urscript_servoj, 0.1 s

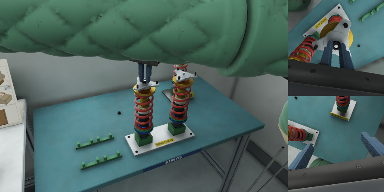R joints 102 46 -114 132 -121 55 59, 635 -66 384, 39 31 -87, 61 -79 0, 110. L joints 106 75 -120 132 83 -77 -166, 543 371 346, 0 0 -100, 69 73 0, 16. Torso joints 818. Camera -136 605 744, 79 -27 -55, -31 -95 2
servoj([1.7740, 0.7964, -1.9811, 2.3041, -2.1120, 0.9586, 1.0376]) # right
rq_move(0) # right
servoj([1.8576, 1.3089, -2.0958, 2.3123, 1.4519, -1.3353, -2.9006]) # left
rq_move(218) # left
set_torso([0.818])

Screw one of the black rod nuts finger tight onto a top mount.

servoj([1.8571, 1.3079, -2.0947, 2.3120, 1.4548, -1.3359, -2.8946]) # left
rq_move(255) # left
